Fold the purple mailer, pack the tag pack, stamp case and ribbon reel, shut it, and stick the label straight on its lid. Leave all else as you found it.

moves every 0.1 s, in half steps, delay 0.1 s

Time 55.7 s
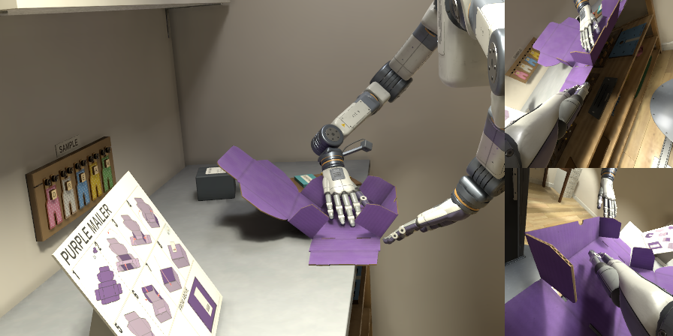C513 R551635656506600496506496400030t555604574i526643597m504654602r482647596l460623585e596558734 L582628561488599495574505433030t555396575i526356597m504347602r482353596l460378585e595525487

L497532520519470522500
Rm499487512 L493534522520472523500
L490536523519474524500
L486538522521476526500
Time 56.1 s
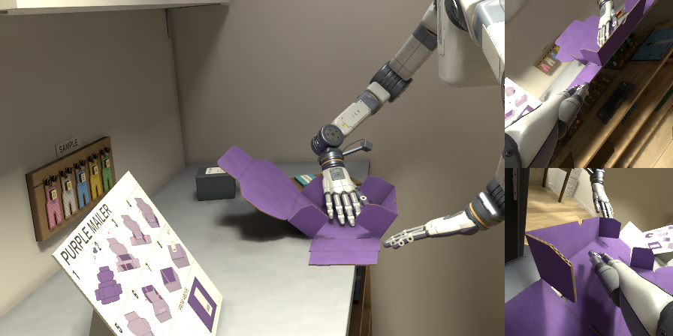C513 R551635656506600496506496400030t555604574i526643597m504653602r482647596l460623585e596558734 L582634565474596504584525452030t555396575i526356597m504347602r482353596l460378585e602538491

L482540521518478529500
L480542520519480532500
L481542518519482532500
L482544514518488533500
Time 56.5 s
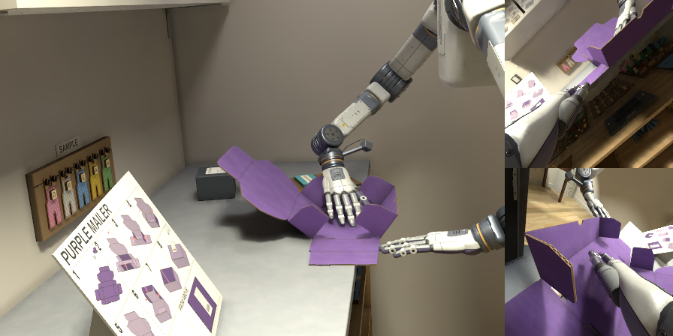C513 R551635656506600496506496400029t555604574i526643597m504653602r482647596l460623585e596558734 L578642570455588511583547470030t555396575i526356597m504347602r482353596l460378585e609553499

L479548512515494536500
L477550508514500538500
L478548506512504537500
L486532502506504525500
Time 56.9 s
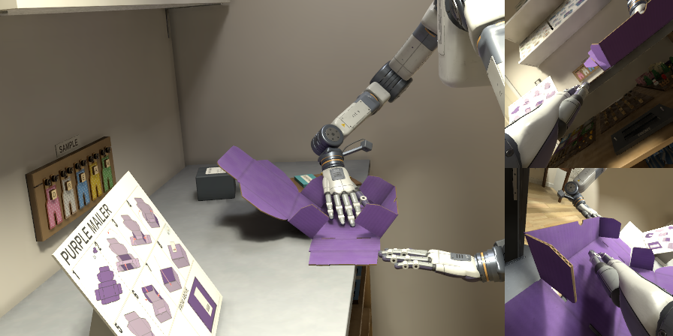C513 R551635656506600496506496400029t555604574i526643597m504653602r482647596l460623585e596558734 L573650573434573518570569481030t555396575i526356597m504347602r482353596l460378585e614566511

L494516501
hold
hold
L498500499
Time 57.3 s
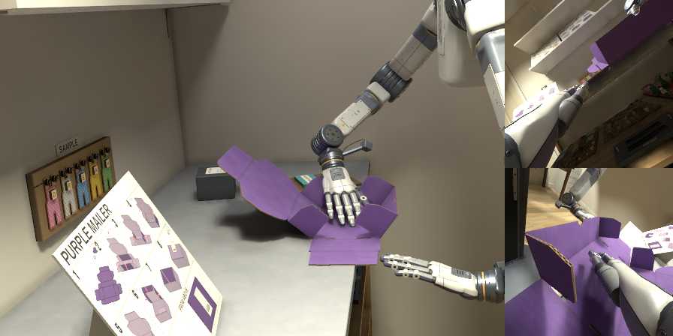C513 R551635656506600496506496400029t555604574i526643597m504653602r482647596l460623585e596558734 L571654573426564522562577482030t555396575i526356597m504347602r482353596l460378585e614572518

L498500499500500500500
Rm499488512
Lt509506503i500504505m500501502
Lt522529518i498515514m500511510r501505505l501501502
Lt516559536i496526521m500525518r502513513l503503504
Lt483582544i496526518m500536517r504526520l506509511
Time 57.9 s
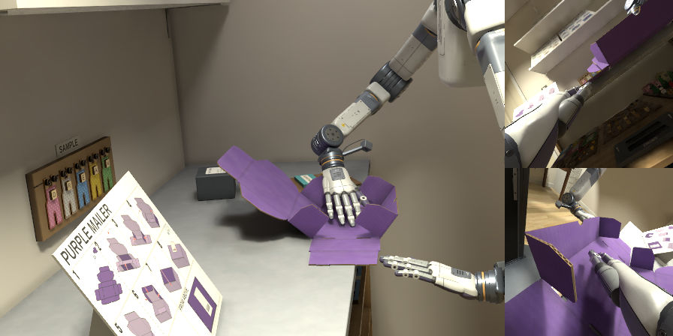C513 R551635656506600496506496400030t555604574i526643597m504654602r482647596l460623585e596558734 L571654573426564522561577482034t567405580i526362604m504350606r483355598l460378585e614572518

Lt445584531i497522512m500528511r504529518l509513513
Lt450556512i498513506m500517505r502519510l508514512
Lt467528499m500510502r501512504l505508506
Lt487512497i500502501r501507502l502504503
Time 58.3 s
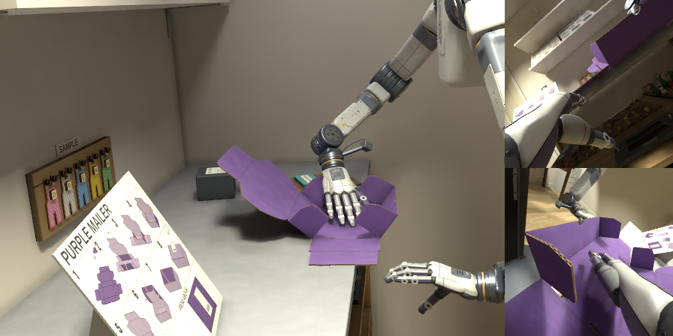C513 R551635656506600496506496400030t555604574i526643597m504654602r482647596l460623585e596558734 L571654573426564522562577482096t530501626i521392623m504387624r487386620l470391599e614572518

Lt493505498
Rm499487512
L497500500t498498500i500503501m500503500r500503500l501502501
L481500506t499498501
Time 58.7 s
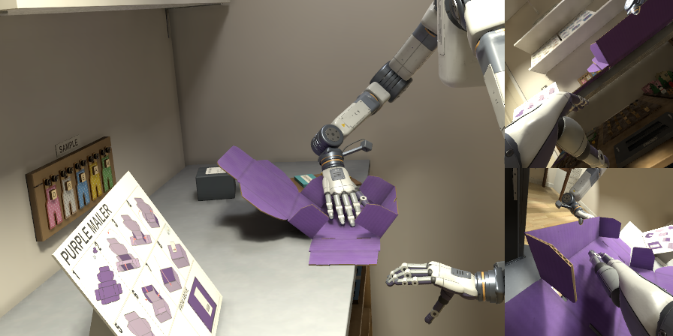C513 R551635656506600496506496400030t555604574i526643597m504654602r482647596l460623585e596558734 L571654573426564522562577482096t516512623i521394624m504393625r488393622l472395602e614572518

L459500512500498500500
L445500514
L445498514
L463474500500498500500
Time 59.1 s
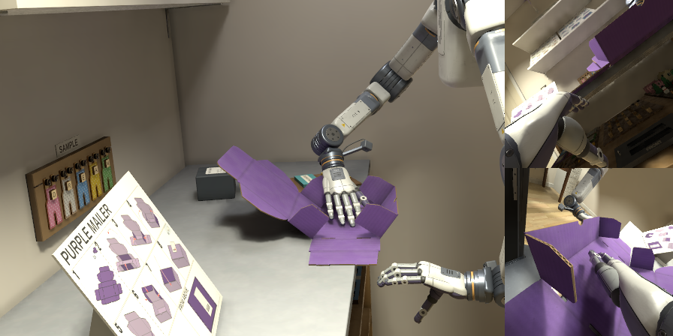C513 R551635656506600496506496400029t555604574i526643597m504653602r482647596l460623585e596558734 L565654575426564521562577482096t515510624i521397625m504396625r488395621l472397603e611572519

L479446484t500497500i500503500m500503500r500503500l500502501
L492422477497502498500t500494501i500505501m500502500e483444432
L494414481494506498500t500485503i500509502m500505501r500505500l500504502e478436429
L498420493490510497500t500475503i500514502m500508501l500503502
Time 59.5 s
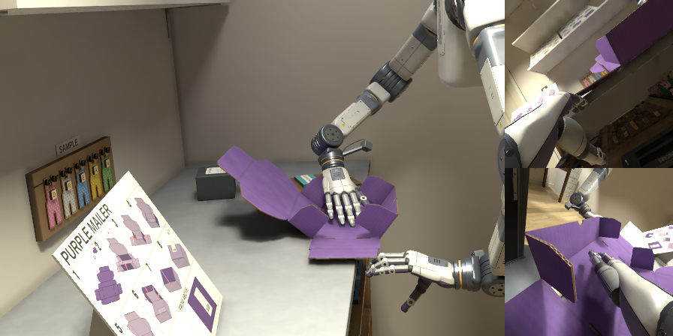C513 R551635656506600496506496400029t555604574i526643597m504653602r482647596l460623585e596558734 L559645573426565520562576482092t515506624i521400625m504398625r488398621l472398604e608566511

L500432503487512498500t501475501i500514501m500508500
L503440510484514498500
L504442511484514498500t500496498i500503499m500502499r500503500l500503501
L498446519484514498500t499512498i500501498m500509499r500515500l500509503
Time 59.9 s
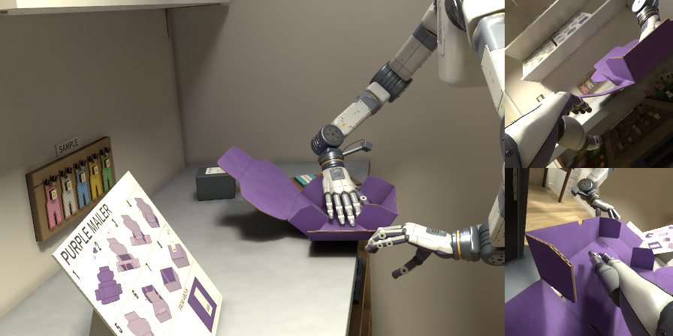C513 R551635656506600496506496400029t555604574i526643597m504653602r482647596l460623585e596558734 L560631572429568520562573471052t516479627i521416627m504408626r488401621l472401605e605555500

L491448526483516500500t499523499i500489499m499497500r500502500l500501501
Rm500488512 L486450532482518501500t499520499i500488499m499493500
L485450534482518501500t500507499i500495499m500493500r500498500l501502501
L484456538482518501500t500501499i500500499m500497499r500501500l500502501
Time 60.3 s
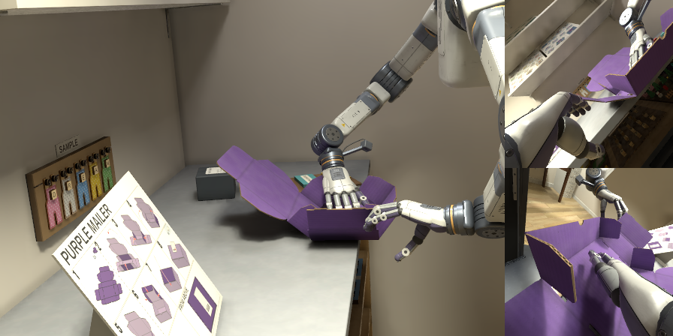C513 R551635656506600496506496400029t555604574i526643597m504653602r482647596l460623585e596558734 L559620577432571519559568456075t515498625i521408626m504409626r488406622l472404607e602547495

L485462544483520502500m500501500
L487468548485520504500m500501500
L486470549484518505500t500497500i500502500m500504500r500503500l500502501
L484478548485518506500t500493500i500505500m500502500
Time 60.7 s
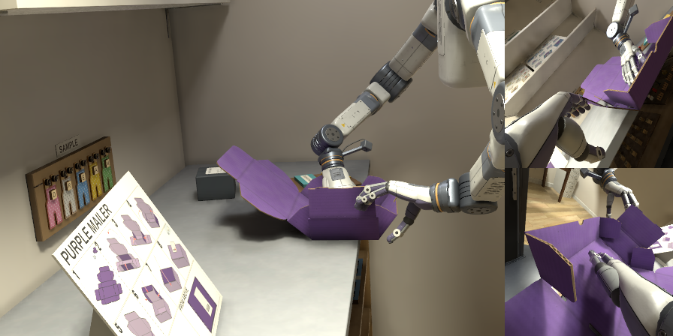C513 R550635656506600496506496400030t555604574i526643597m504653602r482647596l460623585e596558734 L556612585433572519551563441076t515499624i521408625m504407625r488407622l472406608e599544494

L482484547487518508500t501484500i500510500m500504500
L481490546488516509500t499500500i500499500m500501500
Rm500487513 L481492546488516509500t500502500i500499500m500504500r500503500l500503501
L480498543487518508500
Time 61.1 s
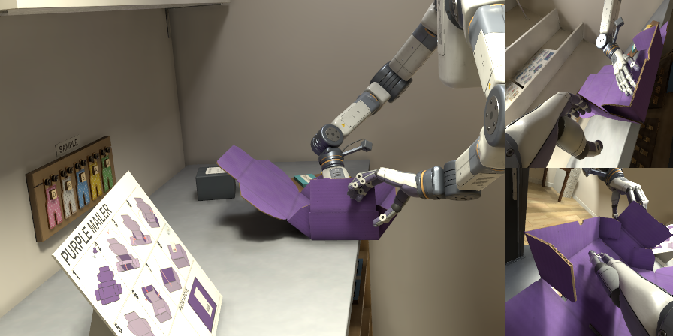C513 R550635656506600496506496400030t555604574i526643597m504654602r482647596l460623585e596558734 L553608594432570520540559429060t515489625i521416625m504411625r488410622l472408608e596546495

L481504538487518508500i501499500m500502500
L482508537488516509500
Rm500488512 L484512535488516509500t500497500i501502500m500503500r500503500l500503500
L479518542484520511500t500493500i500504500m500502500e476524522
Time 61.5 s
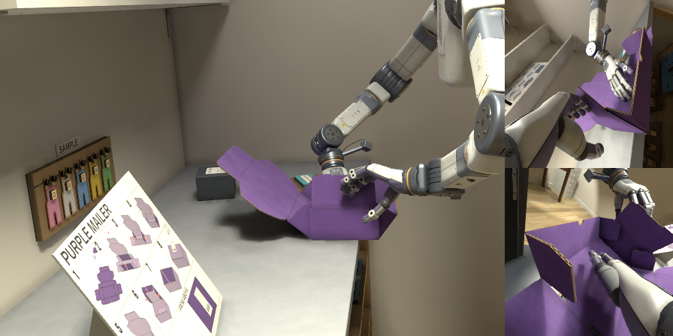C513 R550635656506600496506496400030t555604574i526643597m504653602r482647596l460623585e596558734 L549609602430568522528554421064t515493624i521414625m504413625r488412622l472411609e594550498

Rm500488511 L472522547482522514500t501482499i500510500m500505500e470528527
Rm501489511 L477528548483520512500t500501500i500499500m500501500e474530531
Rm501488511 L486530539485516506500t500509500i501492500m500497500r499498500l500497500
L497516510494504498500t499511500i502487500
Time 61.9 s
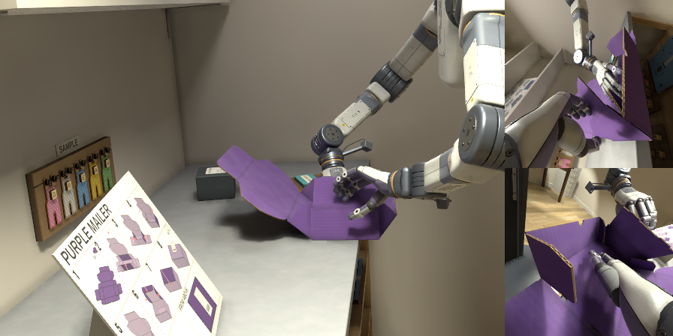C513 R550635656506600496506496400029t555604574i526643597m504653602r482647596l460623585e596558734 L545612611427564524512547412046t516482624i520424625m504417625r488415622l472414609e589556503

Rm500488511 L503498480503492492500i502486501r500498500
L507484458510486490500i503488500
L510478450513484490500t500504500i503490500m500497500r500497500l501497499
L513480450513484490500
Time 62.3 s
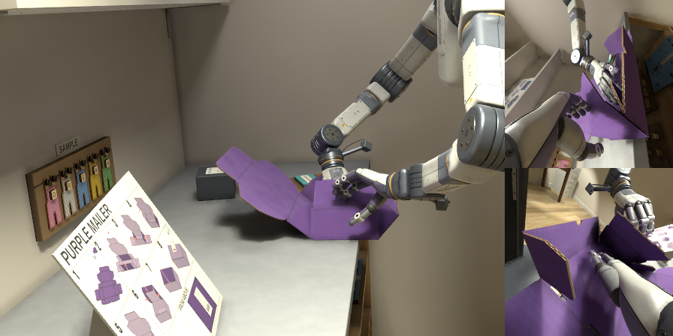C513 R550635656506600496506496400029t555604574i526643597m505653602r482647596l460623585e596558734 L545613610428565523513546412065t515492624i520412625m504413625r487413622l472411609e590554502

L517488450513484490500l500498499
L517494450512484491500i501500500
R502508507507500498500m500489511 L518498449513482492500t500503500i500498500m500497500r500497500l500497499
R503480512496506495500 L522506447512482491500i500499500l500498499
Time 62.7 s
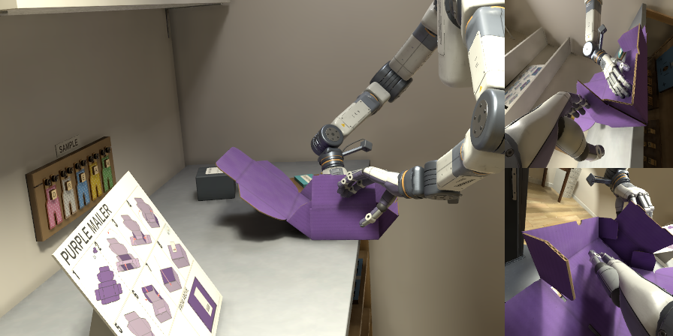C513 R550635656506600496506496400029t555604574i526643597m504653602r482647596l460623585e596558734 L549610599431569522527553420073t515496624i522405625m504411625r487410622l472409608e593547497

R504450521487512490500 L526516445512482491500i499500500l500498499
R502440524477516488500 L528522443512484491500i499503500r500499500l500499500
R498452523472518487500m500506494 L530522443513484492500i499503500
R493472522471518486500m500509492 L558518446513490492500i499503500
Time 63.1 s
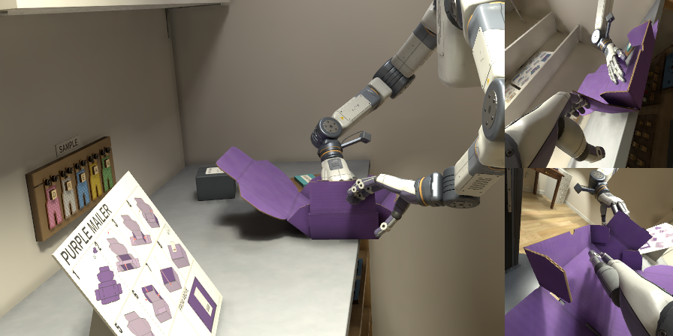C513 R551628658511598486499486401024t555604574i526643597m504642613r482647596l460623585e600555739 L553612588432571520540557428077t515498624i522405625m504408625r487408622l472406607e596543493

R489482522468518486500m500509491 L588512453512496494500
R488486519468520486500 L608512466512502497500
R490488517468520486500 L609516482514504498500
R491486516470518487500 L590528523514504498500e528542519
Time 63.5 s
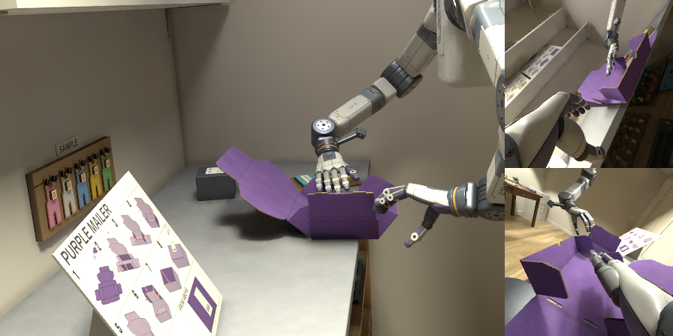C513 R550623662517592464484466407029t555604574i526643597m504653603r482647596l460623585e606556740 L569615579434572523545562435076t515499624i521408625m504408625r487407622l472406607e600539491

R489486514468518489500 L564540565515504496500
R488486513470518487500 L542548594512504497500
R488490513470518487500 L536550602512504497500
R485506516473516490500 L536548602512504497500
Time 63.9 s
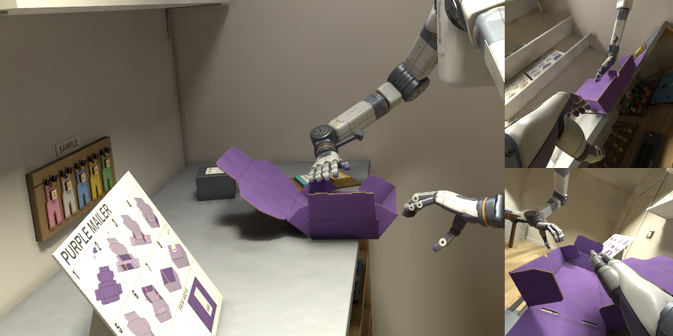C513 R548619664518580443469450419029t555604574i526643597m504653602r482647596l460623585e611560739 L583622589436570532544568441076t515499624i521408625m504408625r487407622l472406607e607551497

R483524522479514492500 L536548602512504497500
R487524518 L533544602512504497500
R493512510497502498500 L531538606512504497500
L523526610
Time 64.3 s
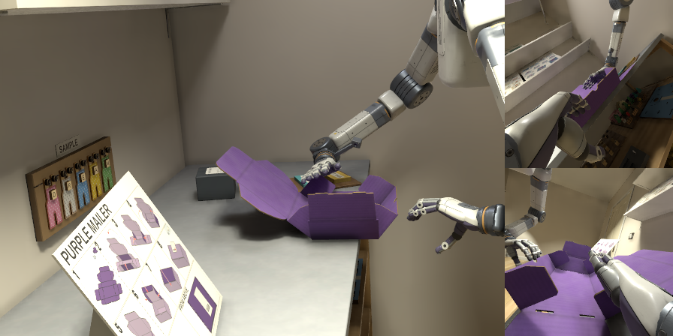C513 R545621667517570430459441431029t555604574i526643597m504653602r482647596l460623585e611564735 L590631610438568540543572446076t515499624i521408625m504408625r487407622l472406607e613567512

R500500500500500500500 L516514615
L511504618
L510502617
L500500613
